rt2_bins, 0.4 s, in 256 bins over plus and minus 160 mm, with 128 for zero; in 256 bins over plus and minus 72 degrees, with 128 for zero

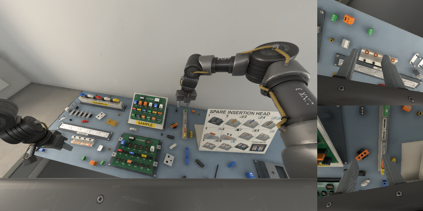R 555 -159 192, 0 0 -100, 4 -100 0, 45. L 283 470 191, -1 0 -100, 6 100 0, 45. Base. Head 0 52. Camera 125 1 738, 62 0 -79, 0 -100 0

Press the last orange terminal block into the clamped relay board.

0 167 102 128 128 129 106 152 128 128 128 128 128 128 152 128 128 128 128 128
